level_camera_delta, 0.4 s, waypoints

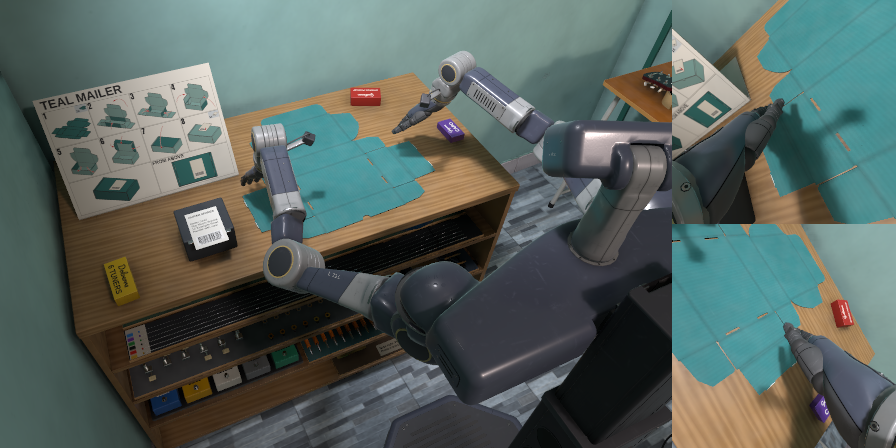R 251 921 1120, 24 95 -21, -71 32 63, 27, tips 56 104 74, 26 141 100, 5 150 106, -17 145 97, -40 122 85. L -143 968 942, 15 95 -27, 45 -31 -84, 28, tips 55 -104 74, 27 -141 100, 4 -154 102, -18 -145 97, -40 -123 85. Base. Camera 1839, 1 75 66, 100 -1 0

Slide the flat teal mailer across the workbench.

R488548519501499500501t500500500i500503496m500503496r500499501l500500500 L500500500500500500499t500500501i500497496m500500500r500501501l500500500 B500500500
